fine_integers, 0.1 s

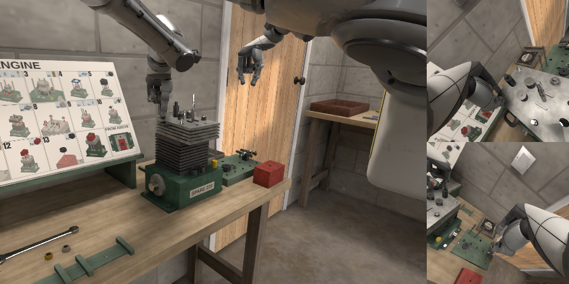R 592 -247 352, 0 0 -100, 100 0 0, 12, tips 15 31 134, 17 70 135, 7 47 80, -11 43 71. L 697 17 255, -1 0 -100, -88 47 1, 3, tips 16 -37 134, 17 -65 135, 7 -48 73, -11 -44 64. Base. Camera 42 512 422, 64 -71 -29, -73 -68 6
59168,-24698,35232,22247,22165,79,1199,1529,3073,13416,1654,7039,13545,669,4746,8034,-1054,4325,7096,69655,1739,25517,16104,-26884,-143,287,1639,-3726,13386,1700,-6501,13492,714,-4766,7309,-1071,-4426,6402,0,0,0

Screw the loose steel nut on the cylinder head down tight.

59178,-24744,35202,22247,22160,69,1216,1533,3021,13436,1661,7025,13524,662,4746,8043,-1057,4336,7079,69714,1674,25398,21850,-22543,-65,571,1580,-3576,13385,1646,-6674,13495,714,-4706,7670,-1071,-4321,6764,0,15,5
